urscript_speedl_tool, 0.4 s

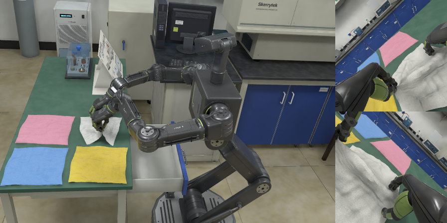R -270 1104 1576, 0 100 -1, -97 0 -26, 58, tips 15 10 124, 24 83 126, 7 84 125, -10 40 66, -21 39 60. L -241 1040 1388, 0 100 1, 100 0 3, 0, tips 16 -37 124, 24 -47 125, 6 -44 124, -10 -43 56, -22 -42 51. Base. Camera 1918, 5 55 84, 100 -9 0

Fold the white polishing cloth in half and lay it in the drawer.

speedl(in_tool([-0.001, 0.001, -0.003, 0.00, 0.00, 0.00]), a=5) # right
rq_move(157) # right
set_thumb([0.001, 0.009, 0.000]) # right
set_index([0.000, -0.015, 0.000]) # right
set_middle([0.000, 0.007, -0.001]) # right
set_ring([0.000, 0.000, 0.000]) # right
set_little([0.000, 0.000, 0.000]) # right
speedl(in_tool([0.000, 0.000, 0.000, 0.00, 0.00, 0.00]), a=5) # left
rq_move(255) # left
set_thumb([0.000, 0.000, 0.000]) # left
set_index([0.000, 0.000, 0.000]) # left
set_middle([0.000, 0.000, 0.000]) # left
set_ring([0.000, 0.000, 0.000]) # left
set_little([0.000, 0.000, 0.000]) # left
set_base([0.000, 0.000, 0.000])
